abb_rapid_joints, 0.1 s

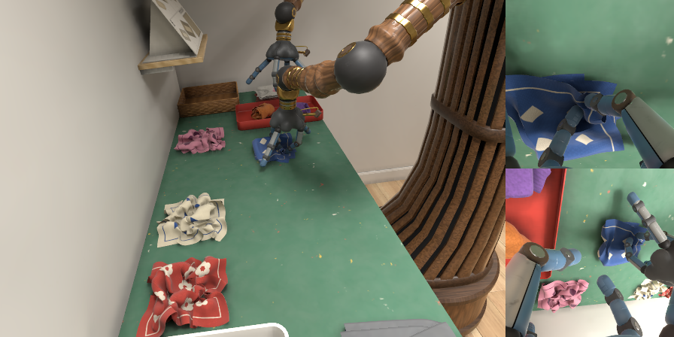R joints 74 86 -119 123 72 -48 -8, 544 -289 190, 17 30 -94, 46 82 35, 40, tips 0 -30 179, 146 0 157, 0 30 179, -146 0 157. L joints 21 57 -108 92 53 -72 37, 561 -66 19, 6 -5 -100, -71 70 -8, 11, tips 0 3 175, 146 0 157, 0 -27 179, -144 0 159. Torso joints 478. Base. Camera 706 1048 644, -1 -85 -52, -99 7 -10
T_ROB_R: MoveAbsJ [73.6,85.8,-119.2,123.0,72.1,-48.3,-8.0], vmax, fine, tool0;
T_ROB_R: g_MoveTo 40.3;
T_ROB_R: Set_thumb [0.0,-30.2,178.9];
T_ROB_R: Set_index [145.8,-0.2,157.2];
T_ROB_R: Set_middle [-0.3,29.7,179.1];
T_ROB_R: Set_ring [-146.0,-0.2,157.2];
T_ROB_L: MoveAbsJ [20.8,57.3,-107.5,91.6,52.7,-72.4,36.5], vmax, fine, tool0;
T_ROB_L: g_MoveTo 10.7;
T_ROB_L: Set_thumb [0.0,3.4,174.9];
T_ROB_L: Set_index [146.2,0.0,157.4];
T_ROB_L: Set_middle [-0.1,-26.9,179.0];
T_ROB_L: Set_ring [-144.2,-0.1,159.2];
Set_torso [478.2];
Set_base [0.0,0.0,0.0];

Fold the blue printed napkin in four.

T_ROB_R: g_MoveTo 40.2;
T_ROB_R: Set_thumb [0.0,-30.4,178.7];
T_ROB_R: Set_index [145.9,-0.2,157.1];
T_ROB_R: Set_middle [-0.3,29.6,179.1];
T_ROB_R: Set_ring [-146.1,-0.3,157.1];
T_ROB_L: g_MoveTo 0.0;
T_ROB_L: Set_thumb [0.0,1.4,173.4];
T_ROB_L: Set_index [146.2,0.0,157.3];
T_ROB_L: Set_middle [-0.1,-16.5,174.2];
T_ROB_L: Set_ring [-146.3,-0.1,157.2];
Set_base [0.0,0.1,0.0];
